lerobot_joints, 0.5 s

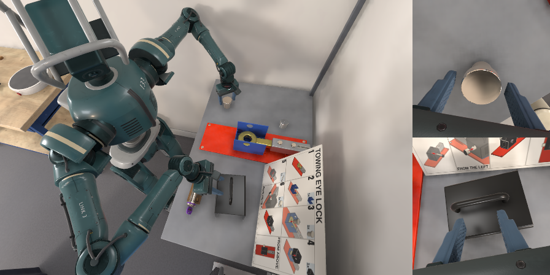R joints 88 39 -101 125 -133 70 77, 451 -77 165, 54 18 -82, 32 -95 1, 45. L joints 79 95 -108 121 -106 65 -15, 288 422 56, 1 0 -100, -71 -71 -1, 70. Torso joints 485. Base. Camera 547 -286 893, -27 45 -85, 91 41 -7
{"right_j1.pos": 88.0, "right_j2.pos": 39.0, "right_j3.pos": -101.1, "right_j4.pos": 125.2, "right_j5.pos": -132.9, "right_j6.pos": 70.4, "right_j7.pos": 76.9, "right_grip.pos": 41, "left_j1.pos": 79.4, "left_j2.pos": 94.8, "left_j3.pos": -108.4, "left_j4.pos": 121.4, "left_j5.pos": -105.7, "left_j6.pos": 64.7, "left_j7.pos": -15.0, "left_grip.pos": 63, "t1.pos": 484.6, "forward.pos": 0.0, "left.pos": 0.0, "turn_left.pos": 0.0}

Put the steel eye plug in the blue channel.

{"right_j1.pos": 88.0, "right_j2.pos": 39.0, "right_j3.pos": -101.1, "right_j4.pos": 125.2, "right_j5.pos": -132.9, "right_j6.pos": 70.4, "right_j7.pos": 76.9, "right_grip.pos": 41, "left_j1.pos": 79.4, "left_j2.pos": 94.8, "left_j3.pos": -108.3, "left_j4.pos": 121.4, "left_j5.pos": -105.7, "left_j6.pos": 64.7, "left_j7.pos": -15.0, "left_grip.pos": 38, "t1.pos": 484.6, "forward.pos": -0.1, "left.pos": 0.0, "turn_left.pos": 0.0}
